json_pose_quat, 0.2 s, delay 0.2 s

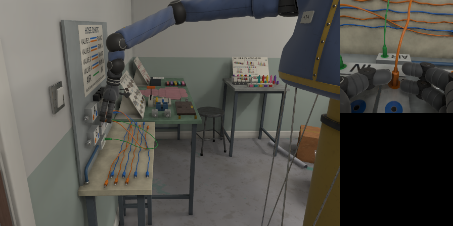R 883 -422 178, 20 -4 -98, 21 98 0, 13, tips 0 -19 159, 15 18 160, -15 17 160. Base. Camera 870 772 606, -22 -92 -32, -97 23 1
{"arm": {"position": [0.883, -0.422, 0.178], "rotation": [0.104, 0.105, 0.989, -0.008], "gripper": 0.013, "thumb": [0.000, -0.019, 0.159], "index": [0.015, 0.018, 0.160], "middle": [-0.015, 0.017, 0.160]}, "base": [0.000, 0.000, 0.000]}

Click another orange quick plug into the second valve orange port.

{"arm": {"position": [0.879, -0.422, 0.186], "thumb": [0.000, -0.018, 0.159]}}
